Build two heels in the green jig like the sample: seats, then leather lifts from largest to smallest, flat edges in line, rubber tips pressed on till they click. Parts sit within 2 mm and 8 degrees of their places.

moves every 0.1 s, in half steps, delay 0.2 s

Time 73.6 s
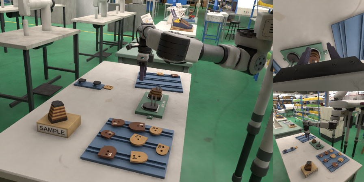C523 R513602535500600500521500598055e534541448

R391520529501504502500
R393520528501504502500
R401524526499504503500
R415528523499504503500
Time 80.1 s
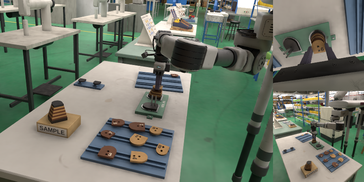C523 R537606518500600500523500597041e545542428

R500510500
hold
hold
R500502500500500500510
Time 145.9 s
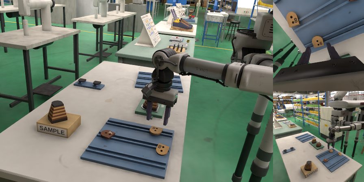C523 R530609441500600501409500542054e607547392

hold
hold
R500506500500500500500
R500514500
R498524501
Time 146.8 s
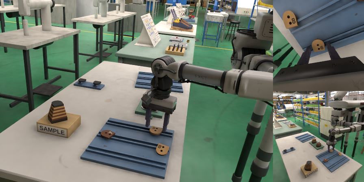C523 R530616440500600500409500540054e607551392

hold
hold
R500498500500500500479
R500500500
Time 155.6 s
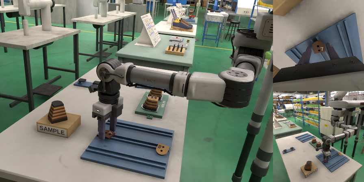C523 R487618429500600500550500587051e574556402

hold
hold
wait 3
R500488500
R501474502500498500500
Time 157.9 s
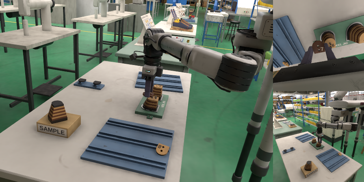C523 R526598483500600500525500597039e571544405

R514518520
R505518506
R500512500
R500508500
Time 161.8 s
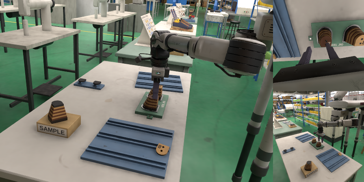C523 R530600481500600500506500600049e576532404

R505504401500448500500
R507506386500442500500
R505508387500442500500
R505510387500442500500
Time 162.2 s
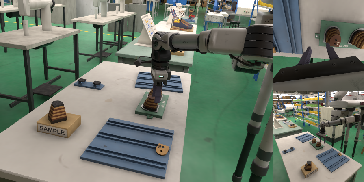C523 R531601467500600500481500598049e592525400

R504512385498442501500
R504514385498442501500
R505514387499442498500
R505514387499442498500
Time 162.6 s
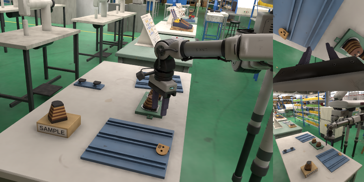C523 R532603444500600500443500582049e609525396

R505516392500444500500
R505520401498448501500
R505524421500460500500
R501524454500476500500
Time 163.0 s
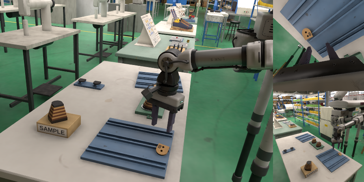C523 R533606424500600500418500557049e617526396

R501522479
R500512496498498501500
hold
hold
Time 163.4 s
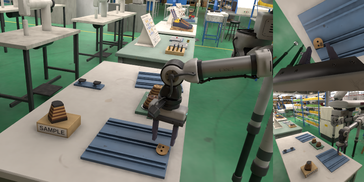C523 R534611412500600501408500539049e620528395

hold
R500502500504500498500
R499502498507500496500
R499506498515500494500
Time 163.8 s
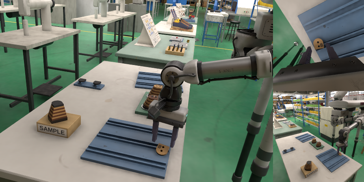C523 R534611412500600501408500539049e620528395

R499508498521500494500
R498510496528502493500
R498512496529502492500
R499516498526500494500
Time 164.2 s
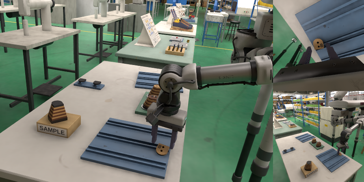C523 R533613412505599515408498540049e619534394

R501518502520500494500
R502518504512500496500
R501518506
R500512504
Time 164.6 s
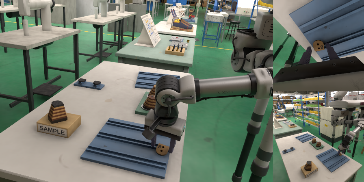C523 R534616412509595529408496539049e617540392

R501506502
hold
R500500500500500500479
hold
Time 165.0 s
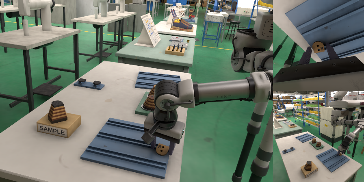C523 R534618412509595529408496539049e617541392

hold
hold
hold
hold
hold
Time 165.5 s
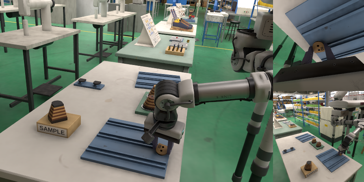C523 R534618412509595529408496539036e617541392

hold
R500488500e504502500
R501472502500502500500
R501452515496518500500
R501440533492538502500
R499452564490550503500
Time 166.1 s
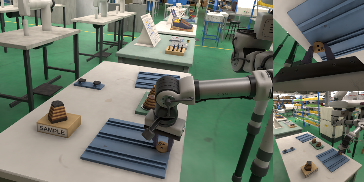C523 R534614413509595529409496541036e617541392

R499470590491554505500
R497482607492554506500
R497484612493552508500
R497486612493552508500
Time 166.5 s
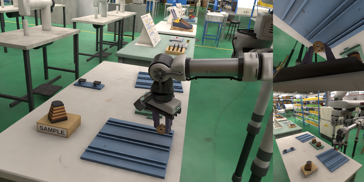C523 R533605430515597516432498573036e610533394

R496486610493554508500
R494486611494554510500
R494486611496554509500
R494486611497552511500
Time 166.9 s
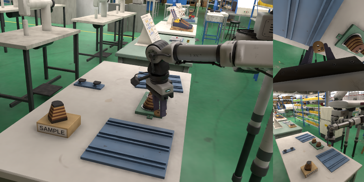C523 R532602453513599506464499593036e597529397

R493484609497552511500e415496532
R493486609498552510500
R493488605500548509500
R494500581500538509500
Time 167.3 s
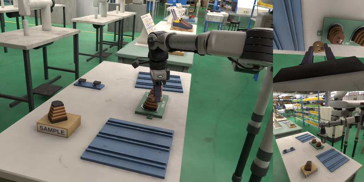C523 R531599476507600499501501600036e580527404

R497512555501526506500
R498518528502514504500
R498518510
R500512500
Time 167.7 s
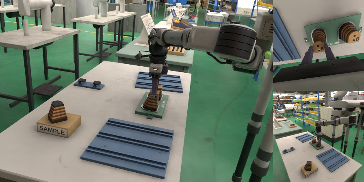C523 R530600489502600498522501598036e569528410

R501508497
hold
hold
hold
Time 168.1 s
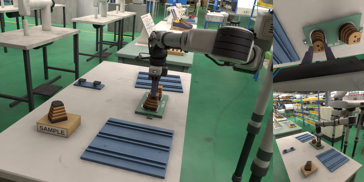C523 R530602489502600498522501598036e569528409

hold
R500502500
R500506500
R501510502
R501512502
R500512500
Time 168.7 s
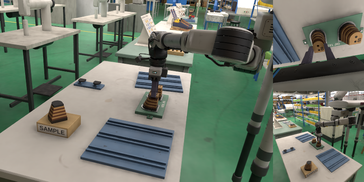C523 R530603489502600498522501598036e569529409

hold
hold
hold
R500500500500500500510
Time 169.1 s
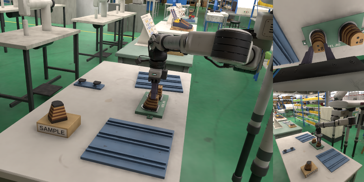C523 R530605489502600498522501598036e569530409

hold
hold
hold
hold
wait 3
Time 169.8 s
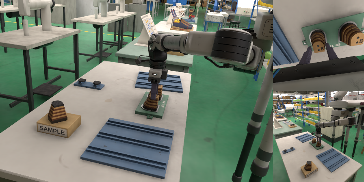C523 R530605489502600498522501598046e569530409

R498488501
R495476503500496500500
R476472519500480500500
R454478537500464500500
R430490556500452500500
R417502567500446500500
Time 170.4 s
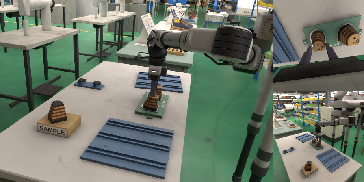C523 R527600491502600499513501599046e565527413

R411508572500444500500
R409510573501444502500
R409510573501444502500
R409510572499444503500
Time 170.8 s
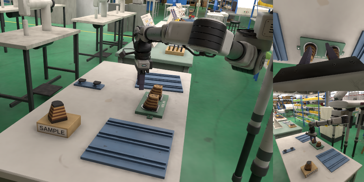C523 R510601505503600499475501597046e550526428

R409510571499444503500e443520585
R409512571499444503500
R409512572501442502500
R409510571499442503500
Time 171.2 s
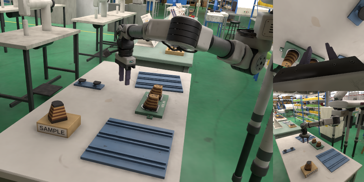C523 R492603519502600500440501580046e538530446

R409510573499444503500
R409512571498444501500
R415516566498448501500
R426520558499454503500
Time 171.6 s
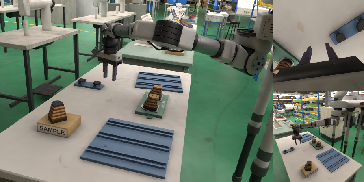C523 R475604532501600500416501554046e531533462

R452526538499470503500
R475526517501486502500
R490518503501496502500
hold
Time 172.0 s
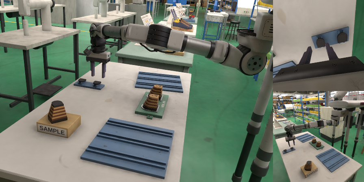C523 R461608545501600500403501524046e528542485

hold
hold
R500508500
R500514500
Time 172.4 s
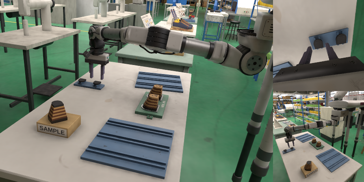C523 R460610545500600500403500523046e527542485

R500524500500498500500
R500528500
R501526502500500500500
R501518502
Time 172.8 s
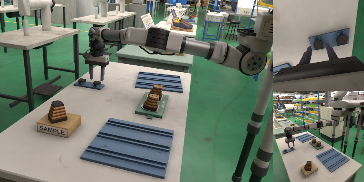C523 R460613545500600500403500523046e527544485

hold
hold
R499500498500500500479
hold
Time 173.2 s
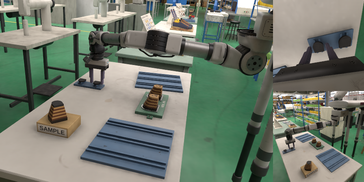C523 R460616545500600500403500523046e527545485

hold
hold
hold
hold
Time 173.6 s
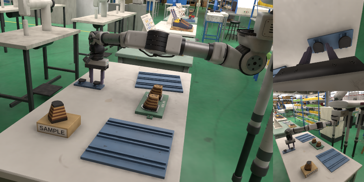C523 R460616545500600500403500523042e527545485

hold
hold
R501488502
R503470501500504500490
R517448494500522500500
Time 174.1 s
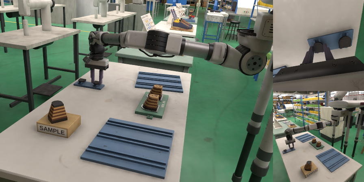C523 R460616545500600500403500523032e527545485

R537438485502542499500
R570448475502556499500
R597468466501560497500
R611480461501560497500
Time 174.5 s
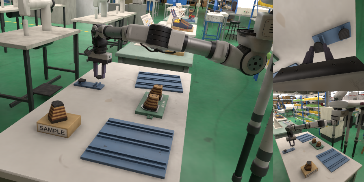C523 R467605542500600501411500547031e528537475

R613482462500560496500
R615484461500562496500
R613484462500562496500
R612484461500562496500
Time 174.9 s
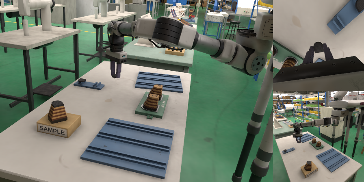C523 R487602535501600500435501576031e532531460

R612484461498560496500
R614486460499560498500
R612486461499562498500e534494440
R611486461498562496500
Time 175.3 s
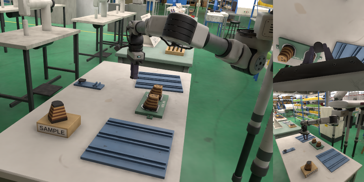C523 R510599527502600499473502596031e539526446

R605490464498558496500
R582502472498544496500
R555514481501530497500
R528520493501516497500
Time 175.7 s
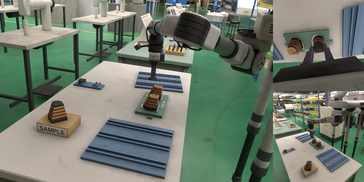C523 R534597519502600496517503599031e547524433

R511518499
R501512502
R500508500
hold
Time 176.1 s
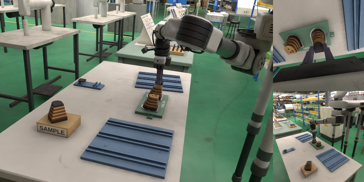C523 R537600518503600496524503597032e548526431

hold
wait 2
R500502500
R500506500
R500510500
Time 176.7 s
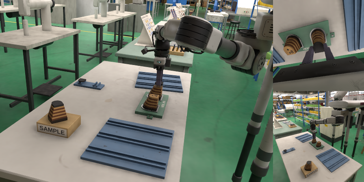C523 R537601518503600496524503597034e547526431

R500512500
R500514500
R500516500
R500520500
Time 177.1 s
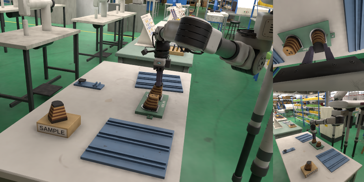C523 R537602518503600496524503597034e547527432

R500522500
R500522500
R502516499
hold
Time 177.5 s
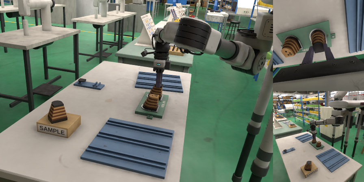C523 R537603518503600496523503597034e547527432

R500512500499500498500
R500508500
R500502500
hold
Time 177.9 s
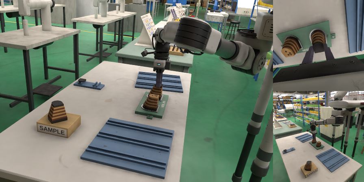C523 R537603518503600496523503597034e547527432

hold
hold
R500504500500500500510
hold
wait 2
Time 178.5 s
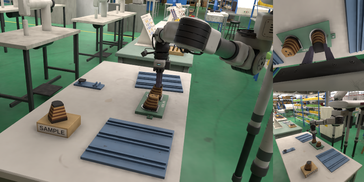C523 R537603518503600496523503597034e547527432

hold
hold
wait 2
R500488500
R496476500500504500500
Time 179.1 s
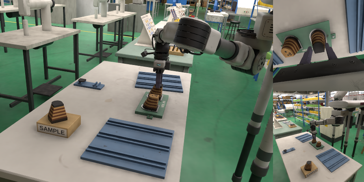C523 R537604518503600496523503597044e547527432

R470470499500518500500
R442474501500536500504
R413488502502548499500
R395500502503554501500
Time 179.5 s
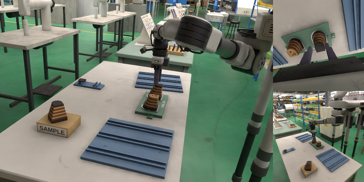C523 R531599518502600496535503593044e547527432

R385508503503556501500
R385510503503556501500
R385514503501556502500
R385516503502556504500
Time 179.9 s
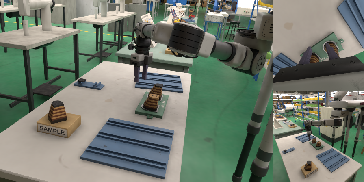C523 R509599519502600497568501573048e542533436

R386516505504556503500
R385516503503556501500
R385516503503556501500
R386516505504554503500
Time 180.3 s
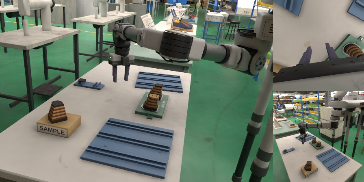C523 R486602519501600498591500541048e536540445

R386516505504554503500
R386516502501556502500
R394516503501552502500
R405514504501546502500
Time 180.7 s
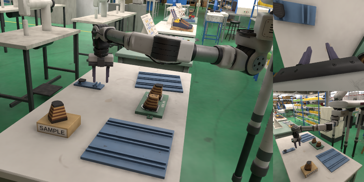C523 R463605519501600499600499503048e530545459

R429512502501534502500
R456508502501522502500
R479504502
R492500502499504503500
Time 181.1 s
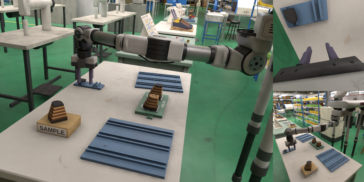C523 R448608520501600500598499478048e527549476

hold
hold
hold
B503495500
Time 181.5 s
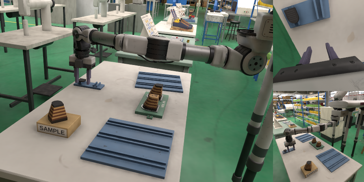C523 R447608520500600500597500476048e527549477

B509486500
B516476500
B522469500
B525465500
B525464500
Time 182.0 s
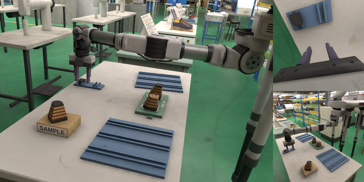C523 R445608528500600500597500476048e524549487

B523466499
B519471499
B514479500
B508488501
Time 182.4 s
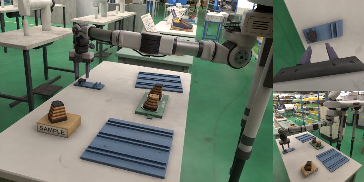C523 R441608545500600500597500476048e520549504

hold
hold
hold
hold
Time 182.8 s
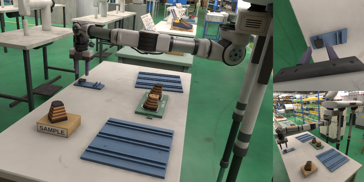C523 R439608550500600500597500476048e519549507

hold
R500508500
R500518500
R501532502500498500500
